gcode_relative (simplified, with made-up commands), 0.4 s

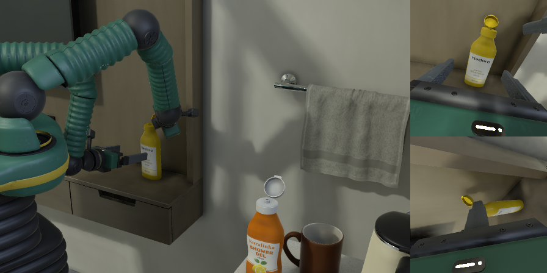R 635 50 957, 51 73 -45, 3 -54 -84, 0. L 541 125 857, 95 22 -21, 23 -97 2, 110. Base. Camera -347 -1232 1540, 62 69 -36, 74 -67 0

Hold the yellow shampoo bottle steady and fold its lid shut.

T1 G91 G1 X2.0 Y2.2 Z-1.6 A0.4 B-0.3 C-0.5 S0.4
T2 G91 G1 X2.7 Y0.4 Z-0.9 A0.8 B0.1 C-1.0 S110.0
